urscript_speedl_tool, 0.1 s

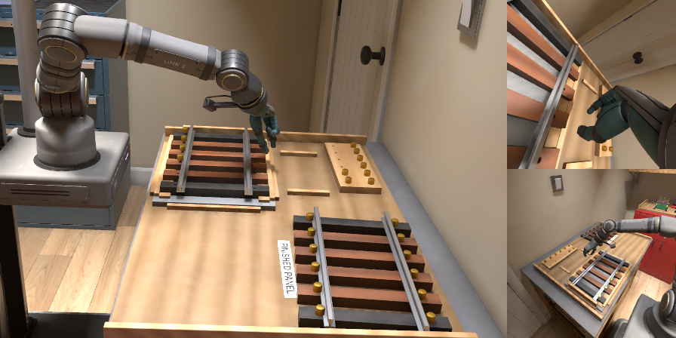R 63 482 1188, 27 95 -13, 44 0 90, 15, tips 12 20 104, 13 59 105, 5 36 62. Base. Camera 578, 2 41 91, 100 -6 0

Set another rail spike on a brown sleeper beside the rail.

speedl(in_tool([-0.191, 0.135, 0.058, 0.14, 0.00, 0.45]), a=5)
rq_move(208)
set_thumb([0.000, 0.000, 0.000])
set_index([0.000, 0.000, 0.000])
set_middle([0.000, 0.000, 0.000])
set_base([0.000, 0.000, 0.00])
